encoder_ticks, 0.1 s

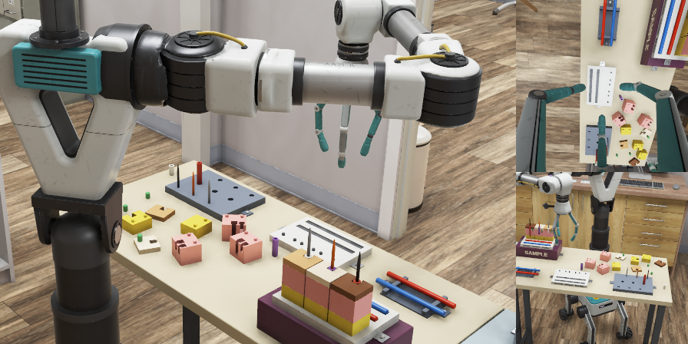R joints 98 91 -93 113 -88 95 81, 362 -430 245, 0 1 -100, -50 86 1, 78, tips 0 -44 200, 40 23 200, -40 23 200. Torso joints 467. Base. Camera -1150 -524 902, 89 16 -42, 19 -98 3
3162,3087,995,3333,1046,3127,2974,78,0,-44,200,40,23,200,-40,23,200,467,0,0,2048

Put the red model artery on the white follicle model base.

3122,3195,964,3327,1006,3062,2763,57,0,-32,200,30,17,200,-29,17,200,463,0,0,2048
